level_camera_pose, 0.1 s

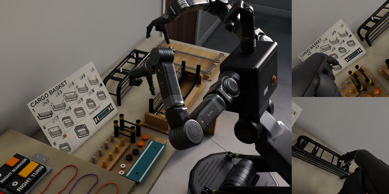R 63 845 1613, 0 100 0, -83 0 56, 96, tips 15 -12 123, 24 105 124, 6 106 125, -10 40 67, -21 39 59. L -17 874 1222, 0 100 0, 83 0 -56, 72, tips 15 12 123, 15 -106 124, 6 -43 75, -10 -40 67, -21 -39 59. Base. Camera 1180, 0 60 80, 100 0 0
R516711653500600500417500556096t500500500i500500500m500500500r500500500l500500500 L496718556500600500583500444072t500500500i500500500m500500500r500500500l500500500 B500500500

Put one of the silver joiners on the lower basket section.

Rm499500500 L494719554501600500582499442072
